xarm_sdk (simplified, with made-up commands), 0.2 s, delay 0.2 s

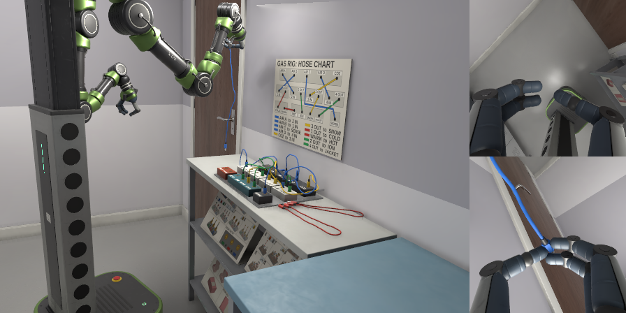R 681 -93 1423, 40 78 -48, -72 59 37, 0, tips 0 -9 129, 12 12 131, -12 3 128. L 358 341 1058, 11 33 -94, 48 -84 -24, 16, tips 0 17 130, 12 -16 131, -12 -16 130. Base. Camera -594 -1443 1334, 68 69 -24, 72 -70 3
right.set_servo_cartesian([680.8, -93.1, 1423.2, 142.6, 53.0, -161.0])
right.set_gripper_position(0)
right.move_thumb(0.0, -8.9, 129.0)
right.move_index(11.5, 12.0, 131.3)
right.move_middle(-11.5, 3.4, 128.0)
left.set_servo_cartesian([358.4, 341.1, 1057.8, -165.6, -14.4, 26.3])
left.set_gripper_position(108)
left.move_thumb(0.0, 17.1, 129.8)
left.move_index(11.5, -16.0, 130.7)
left.move_middle(-11.5, -16.1, 130.5)
base.move(0.0, 0.0, 0.0)

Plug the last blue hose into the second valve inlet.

right.set_servo_cartesian([680.7, -93.3, 1423.3, 142.6, 52.9, -161.0])
right.move_thumb(0.0, -6.0, 127.6)
right.move_index(11.5, 3.2, 125.7)
right.move_middle(-11.5, 3.6, 128.1)
left.set_servo_cartesian([358.3, 340.9, 1057.9, -165.6, -14.4, 26.3])
left.set_gripper_position(109)
left.move_thumb(0.0, 17.6, 130.0)
left.move_index(11.5, -15.5, 131.1)
left.move_middle(-11.5, -15.3, 130.9)
